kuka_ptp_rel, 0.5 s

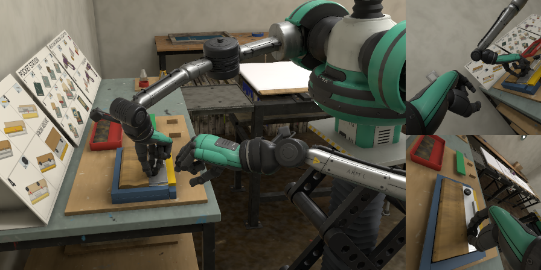R joints 86 -2 -99 38 84 -114 166, 533 -94 67, 1 0 -100, -60 -80 -1, 17, tips 11 31 123, 23 61 124, 7 67 126, -10 43 56, -22 42 51. L joints 10 64 -20 129 38 -22 25, 485 144 173, 52 -36 -77, -64 43 -64, 13, tips 15 -27 125, 15 -67 125, 7 -43 74, -10 -41 65, -21 -39 59. Torso joints 323. Base. Camera 623 833 559, -22 -89 -40, -97 25 -1

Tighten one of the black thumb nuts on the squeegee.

R: PTP_REL {A1 -0.10, A2 -0.30, A3 0.04, A4 -0.76, A5 0.01, A6 -0.01, A7 -0.26}
R: GRIP(19.7)
R: SET_thumb({thumb_x -9.1, thumb_y -20.1, thumb_z 6.2})
R: SET_index({index_x 1.9, index_y 6.6, index_z 2.1})
R: SET_middle({middle_x 1.6, middle_y 13.4, middle_z 4.7})
L: PTP_REL {A1 0.27, A2 -0.09, A3 -0.25, A4 -0.18, A5 0.12, A6 -0.01, A7 -0.13}
L: GRIP(12.7)
